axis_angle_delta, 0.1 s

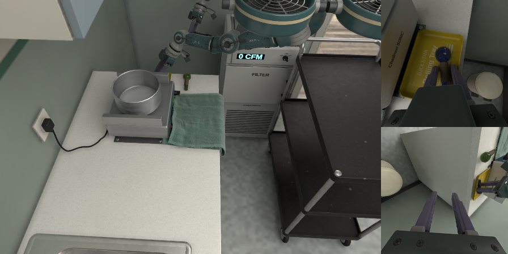R 416 -158 963, 34 58 -74, 22 72 66, 33. L 557 90 930, 55 16 -82, 28 -96 0, 29. Camera 338 1072 1796, 4 -62 -79, -100 -5 0

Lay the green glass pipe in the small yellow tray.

right position: 0.0 0.0 0.0
left position: -0.1 -0.1 0.3
